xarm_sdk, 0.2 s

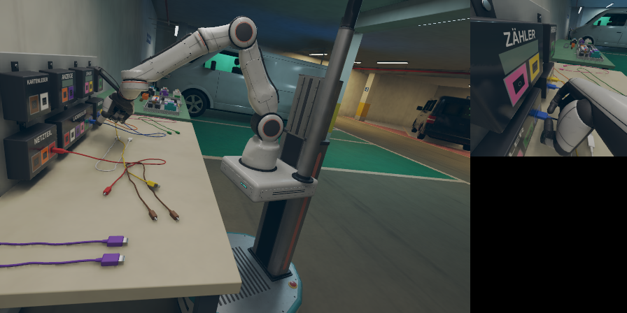R 664 -325 911, 50 -15 -85, -28 -96 1, 4, tips 22 49 153, 25 85 157, 9 64 89, -15 61 79, -31 59 73. Base. Camera 690 812 1210, -50 -81 -31, -86 47 18
arm.set_servo_cartesian([664.3, -325.3, 910.8, 179.5, -31.6, -16.3])
arm.set_gripper_position(25)
arm.move_thumb(22.2, 49.1, 153.4)
arm.move_index(25.2, 85.0, 157.0)
arm.move_middle(9.0, 63.9, 88.8)
arm.move_ring(-14.8, 61.0, 79.4)
arm.move_little(-31.5, 58.9, 72.6)
base.move(0.0, 0.0, 0.0)

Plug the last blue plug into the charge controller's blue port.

arm.set_servo_cartesian([660.3, -324.6, 910.7, 180.1, -32.1, -16.0])
arm.set_gripper_position(57)
arm.move_thumb(23.7, 45.4, 154.0)
arm.move_index(24.3, 89.4, 156.5)
arm.move_middle(9.0, 61.7, 98.5)
arm.move_ring(-14.8, 59.9, 84.6)
arm.move_little(-31.5, 58.4, 77.2)
base.move(0.0, -0.1, 0.0)
